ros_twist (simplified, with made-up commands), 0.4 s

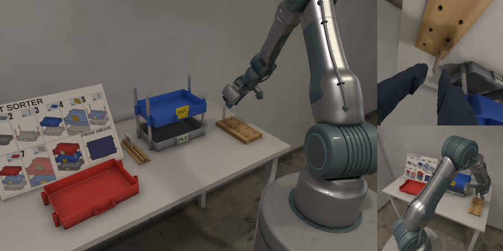R 669 -35 909, 47 27 -84, -50 87 0, 25. Camera -382 499 1465, 83 -27 -49, -31 -95 0

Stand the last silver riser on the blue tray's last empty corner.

twist: {linear: {x: 0.053, y: 0.029, z: -0.092}, angular: {x: 0.00, y: 0.00, z: 0.00}}
gripper: {position: 0.025}
